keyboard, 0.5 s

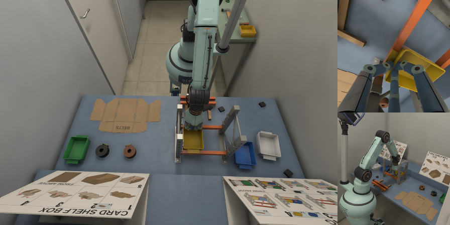R 106 742 359, 0 100 -5, -4 -5 -100, 0, tips 0 -8 145, 6 5 144, -4 5 146. Base. Camera 842, -2 86 52, 100 2 0

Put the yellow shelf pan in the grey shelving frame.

> r3 z19 thumb 0 -34 15 index 34 21 22 middle -37 24 24
